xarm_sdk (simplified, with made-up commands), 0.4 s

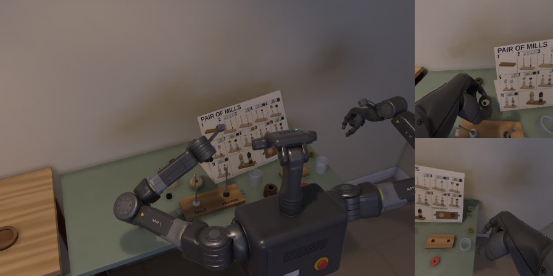R 370 -472 242, 12 37 -92, 95 -30 0, 16, tips 15 25 124, 15 69 125, 6 44 74, -10 40 66, -21 39 59. L 468 90 213, 17 -45 -88, -93 -36 -1, 17, tips 15 -24 124, 15 -66 125, 7 -45 63, -10 -42 56, -22 -42 51. Base. Camera -531 452 1164, 73 -27 -63, -36 -93 -2
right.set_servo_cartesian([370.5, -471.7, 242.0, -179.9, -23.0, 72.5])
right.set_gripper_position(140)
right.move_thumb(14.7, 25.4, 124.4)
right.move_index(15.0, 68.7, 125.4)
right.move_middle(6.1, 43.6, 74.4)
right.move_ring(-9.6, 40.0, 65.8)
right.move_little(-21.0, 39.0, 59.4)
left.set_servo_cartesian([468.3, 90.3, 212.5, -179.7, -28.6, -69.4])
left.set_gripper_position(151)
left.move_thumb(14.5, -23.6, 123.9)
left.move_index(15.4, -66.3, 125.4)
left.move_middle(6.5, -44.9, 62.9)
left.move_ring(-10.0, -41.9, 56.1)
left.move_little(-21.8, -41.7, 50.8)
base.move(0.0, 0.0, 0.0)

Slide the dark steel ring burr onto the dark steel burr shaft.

right.set_servo_cartesian([370.2, -471.9, 242.1, -179.9, -23.1, 72.6])
right.set_gripper_position(137)
right.move_thumb(14.6, 25.5, 124.4)
right.move_index(14.8, 68.3, 125.3)
right.move_middle(6.0, 43.7, 74.7)
right.move_ring(-9.7, 39.9, 65.7)
right.move_little(-21.1, 39.1, 58.7)
left.set_servo_cartesian([421.5, 31.5, 219.3, -180.0, -28.3, -67.0])
left.set_gripper_position(13)
left.move_thumb(15.9, -33.9, 121.4)
left.move_index(16.8, -55.5, 122.8)
left.move_middle(6.5, -44.9, 62.8)
left.move_ring(-10.5, -41.4, 56.7)
left.move_little(-21.4, -41.7, 50.7)
base.move(-0.1, -0.1, 0.0)
